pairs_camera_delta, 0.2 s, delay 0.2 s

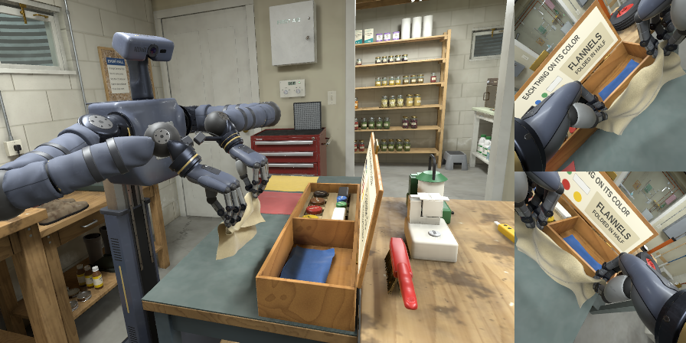R -65 104 719, 15 96 24, 99 -12 -12, 0, tips 18 43 122, 24 58 126, 5 58 125, -13 51 122, -27 53 109. L -9 58 884, 14 97 20, -83 0 56, 0, tips 16 -41 125, 21 -53 126, 2 -48 125, -13 -47 122, -28 -49 110. Base. Camera 432, -7 -97 -25

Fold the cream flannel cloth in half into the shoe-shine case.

R: position x=+18 y=-29 z=-14 rotation rx=-0.3 ry=+1.2 rz=-0.9 thumb thumb_x=+1 thumb_y=+27 thumb_z=-14 index index_x=-4 index_y=-19 index_z=-9 middle middle_x=+0 middle_y=-10 middle_z=-5 ring ring_x=+0 ring_y=+1 ring_z=+0 little little_x=+0 little_y=+0 little_z=+0 | L: position x=+18 y=-28 z=-14 rotation rx=-0.6 ry=+0.3 rz=-0.9 thumb thumb_x=+4 thumb_y=-37 thumb_z=-19 index index_x=-2 index_y=+25 index_z=-12 middle middle_x=+2 middle_y=+9 middle_z=-5 ring ring_x=+0 ring_y=+0 ring_z=+0 little little_x=+0 little_y=-1 little_z=+0 | base forward=+0 left=+0 turn_left=+0.0
